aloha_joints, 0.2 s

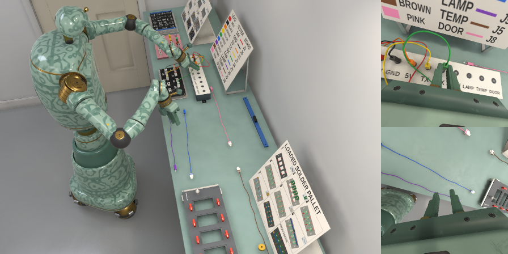R joints 60 50 -50 112 101 -132 57, 500 -307 172, 28 -18 -94, 55 -77 31, 26. L joints 89 27 -107 72 58 -53 88, 697 191 96, 69 2 -72, 2 -100 -1, 11. Torso joints 344. Base. Camera 423 -1547 1448, 8 68 -73, 98 -17 -5
[1.549, 0.475, -1.875, 1.263, 1.005, -0.921, 1.532, 0.10, 1.055, 0.881, -0.877, 1.962, 1.757, -2.298, 1.003, 0.24, 0.344, 0.000, 0.000, 0.000]

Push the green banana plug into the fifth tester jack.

[1.537, 0.474, -1.875, 1.257, 0.989, -0.914, 1.537, 0.00, 1.054, 0.881, -0.877, 1.962, 1.757, -2.298, 1.003, 0.24, 0.344, 0.000, 0.000, 0.000]
